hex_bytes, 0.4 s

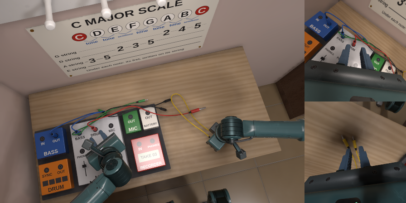R 229 976 129, 0 100 -1, -69 -1 -73, 20. L -196 865 120, -45 70 55, 77 0 64, 28. Base. Camera 1039, -1 96 27, 100 1 0

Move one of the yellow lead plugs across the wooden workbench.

8047F08FC8017ED80DD09800800800800800800BFC800800800
